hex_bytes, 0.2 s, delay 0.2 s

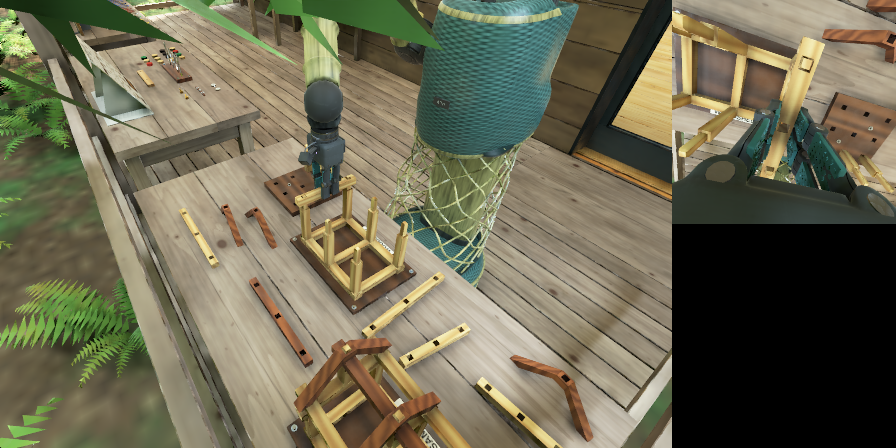R -25 567 733, 1 100 1, -58 0 81, 19. Base. Camera 743, 0 69 72, 100 0 0

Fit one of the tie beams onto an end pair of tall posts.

80D7FD85D8037E3800E85800800800
